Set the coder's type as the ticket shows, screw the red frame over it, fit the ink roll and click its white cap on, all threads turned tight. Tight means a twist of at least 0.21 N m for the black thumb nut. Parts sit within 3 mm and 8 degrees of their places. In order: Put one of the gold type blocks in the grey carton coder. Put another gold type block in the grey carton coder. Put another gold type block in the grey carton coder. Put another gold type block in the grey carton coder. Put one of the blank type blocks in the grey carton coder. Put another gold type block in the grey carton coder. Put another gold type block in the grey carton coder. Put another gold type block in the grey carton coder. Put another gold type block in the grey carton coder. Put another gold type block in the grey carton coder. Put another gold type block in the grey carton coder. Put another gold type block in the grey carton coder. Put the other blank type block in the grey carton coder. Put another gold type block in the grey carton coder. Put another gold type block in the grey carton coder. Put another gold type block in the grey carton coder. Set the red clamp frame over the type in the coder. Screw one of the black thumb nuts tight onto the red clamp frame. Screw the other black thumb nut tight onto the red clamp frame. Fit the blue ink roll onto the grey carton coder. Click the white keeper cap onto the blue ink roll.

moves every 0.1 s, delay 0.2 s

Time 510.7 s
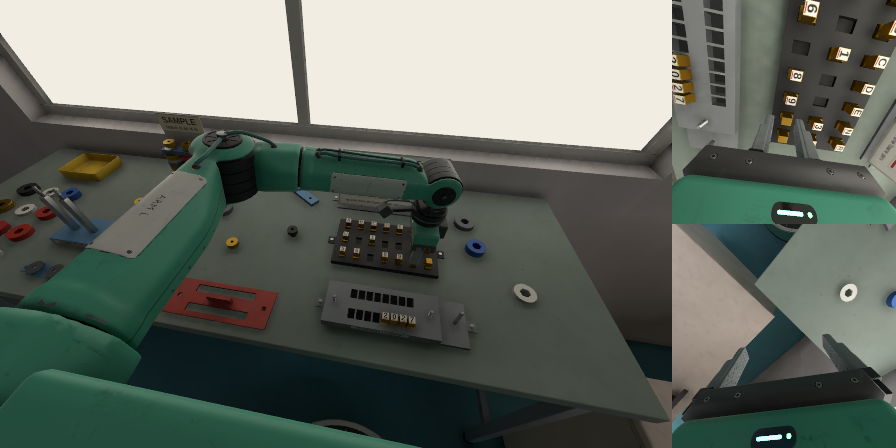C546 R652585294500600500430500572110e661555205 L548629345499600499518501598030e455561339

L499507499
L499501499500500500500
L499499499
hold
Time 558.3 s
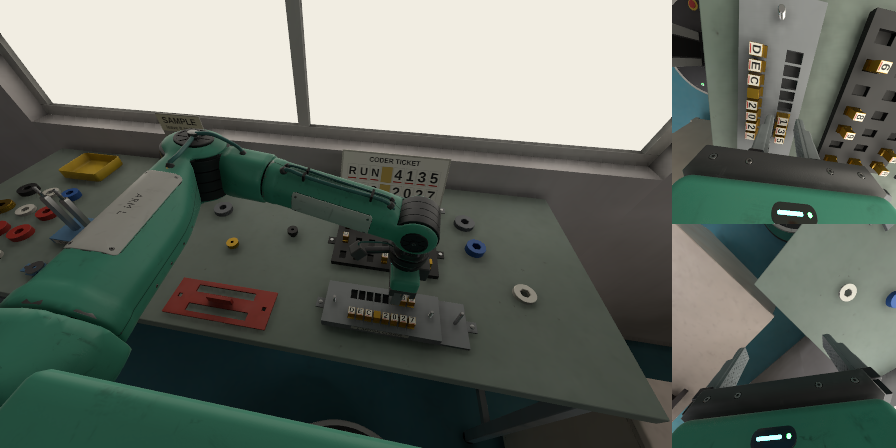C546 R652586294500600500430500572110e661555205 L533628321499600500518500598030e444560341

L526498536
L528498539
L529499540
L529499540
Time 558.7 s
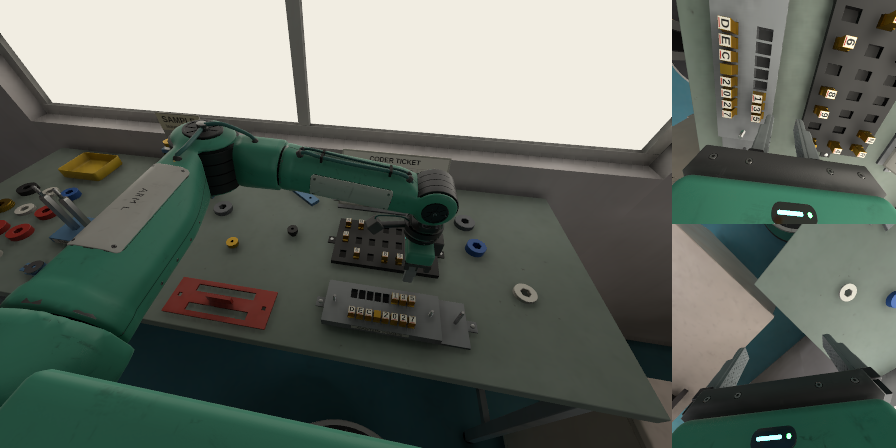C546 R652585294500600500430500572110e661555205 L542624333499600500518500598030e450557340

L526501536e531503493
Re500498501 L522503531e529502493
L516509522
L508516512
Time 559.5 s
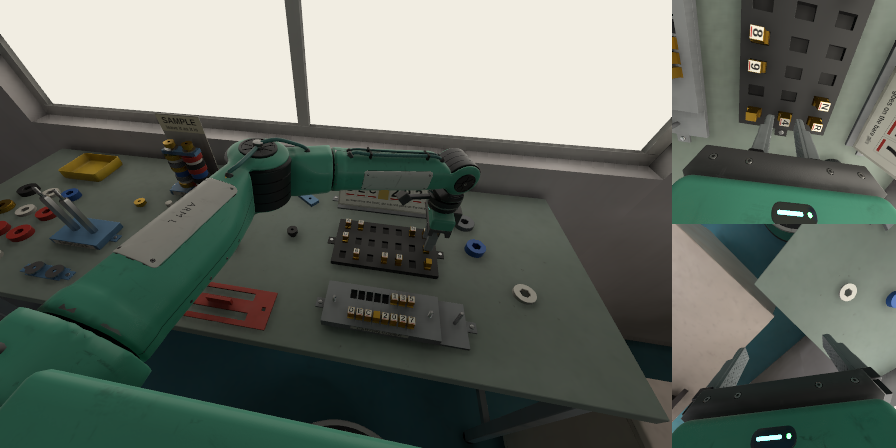C546 R652586294500600500430500572110e661555205 L559630357499600500518501598030e469563336

hold
hold
hold
L498498500
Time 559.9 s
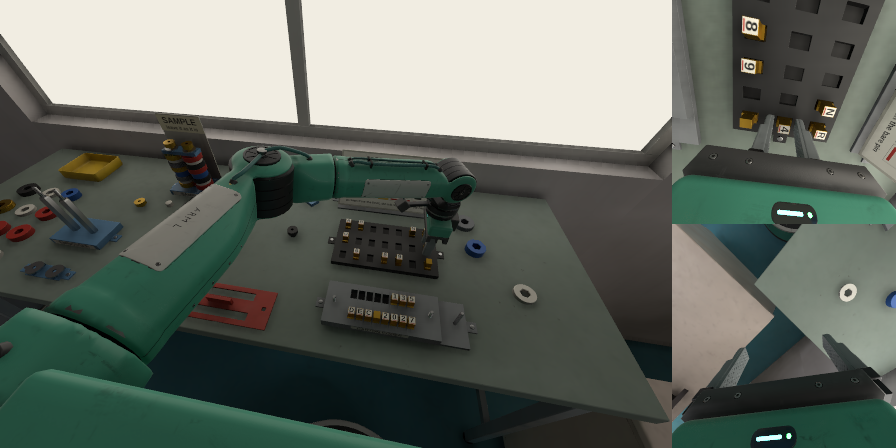C546 R652586294500600500430500572110e661555205 L559635357499600500518500598030e470566335

L498498500500500499479
L499498500
L499499499500500500500
L499499499
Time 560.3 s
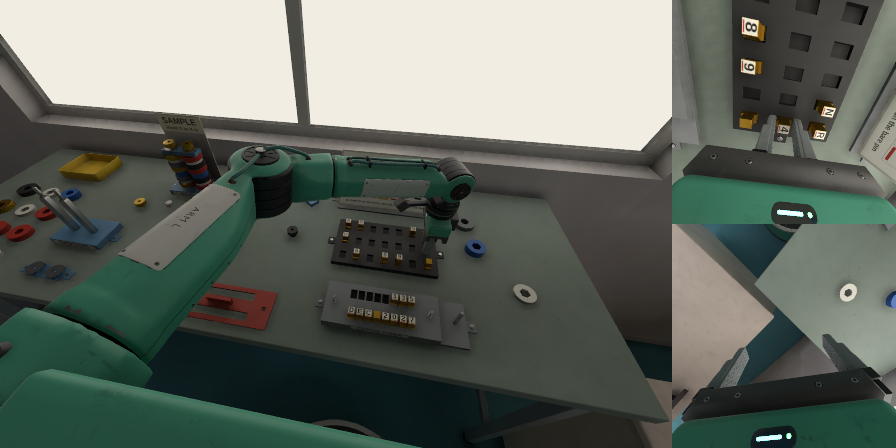C546 R652586294500600500430500572110e661555205 L559635357500600500518500598016e470566336

L499497499
L499487499500500500494
L498476498
L494472494e494485502
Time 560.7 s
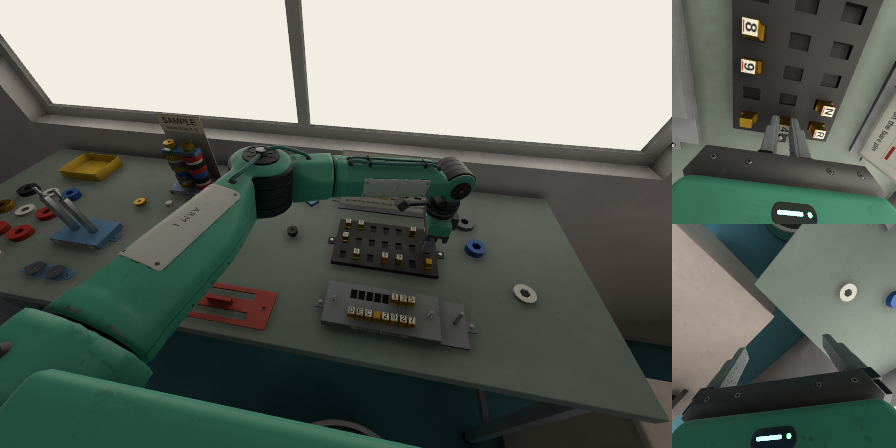C546 R652586294500600500430500572110e661555205 L559634357499600500518500598015e470566335

Re500500502 L489474489e490484504
L480483479e480489506
L472492470e472495507
L467495465500500500500e468494507
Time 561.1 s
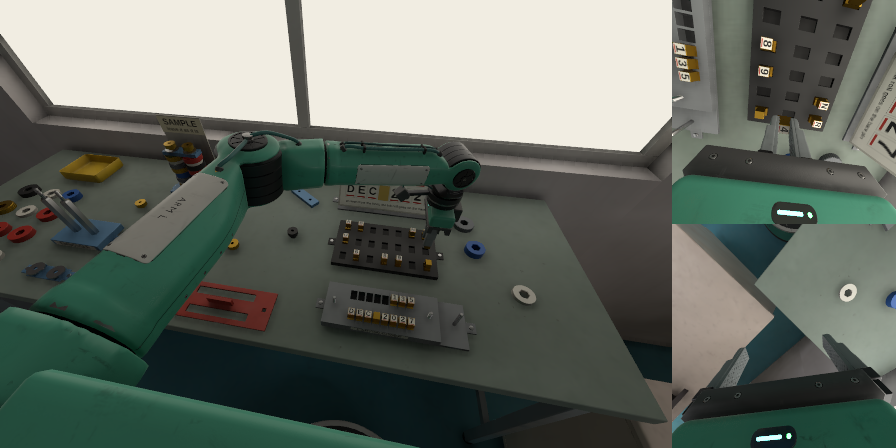C546 R652587294500600500430500572110e661556205 L557625355500600500518500598015e466560337

L465497462
L465497461
L465497462
L466498464
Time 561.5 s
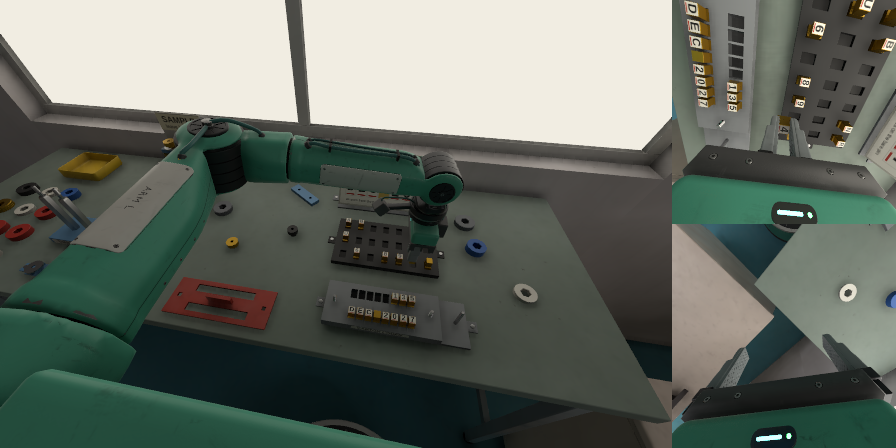C546 R652585294500600500430500572110e661555205 L542621338500600501518499598015e452556340

L470500467
L479507475e488501501
L488514484
L495517492
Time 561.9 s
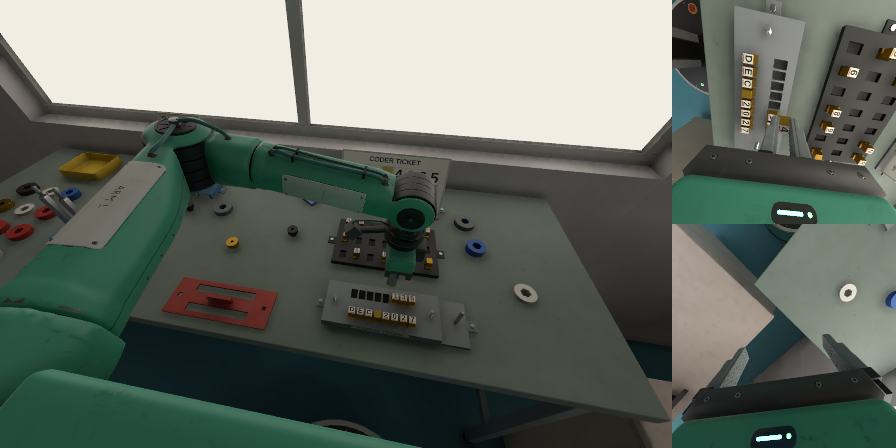C546 R652585294500600500430500572110e662555205 L529622324499600501518499598015e440556341

L499517496
L500509499
L500503499
hold
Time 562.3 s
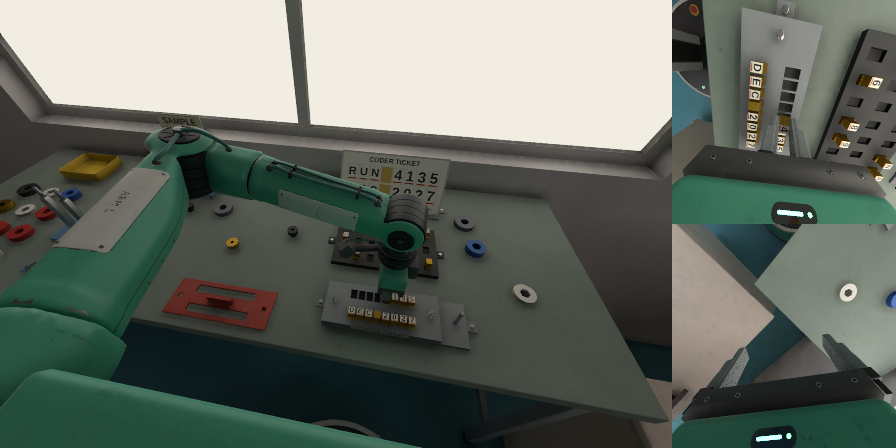C546 R652586294500600500430500572110e661555205 L528629321499600500518500598015e439560341

L499499499
hold
L499500499
L499501499
L499502499
L499503500
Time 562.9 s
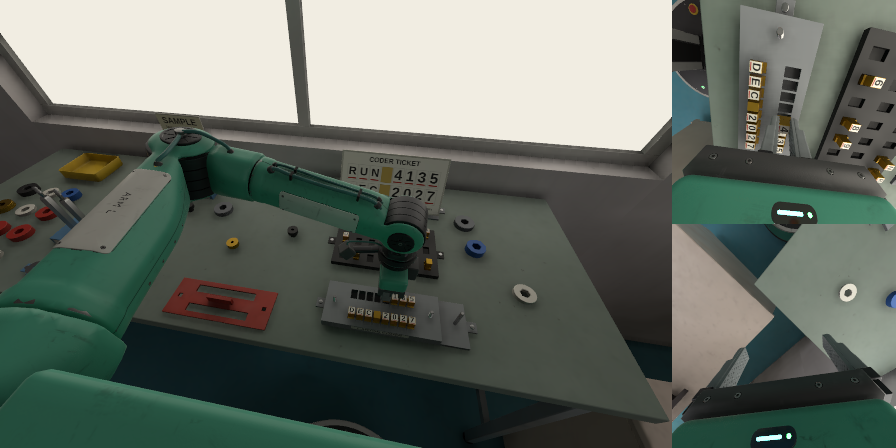C546 R652586294500600500430500572110e661555205 L528630321499600500518500598015e439560341

L499504500
L499504499
L499503499
L499503499
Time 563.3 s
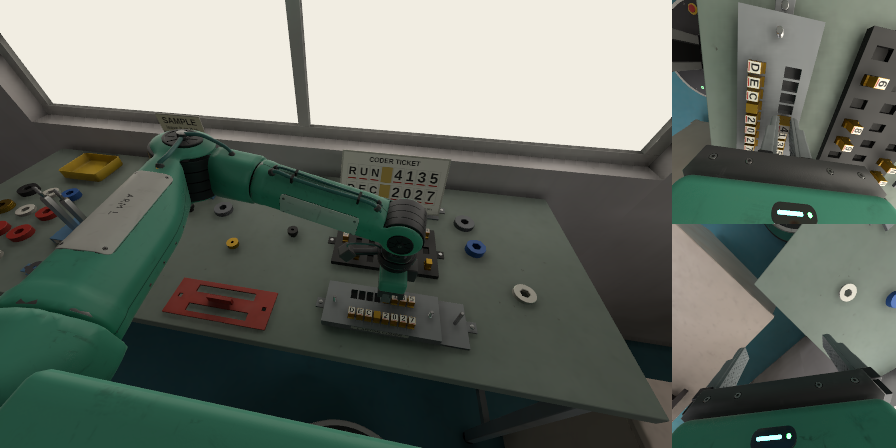C546 R652586294500600500430500572110e661555205 L528632321499600500518500598015e439561341

L499503499
L499503499
hold
L499500499
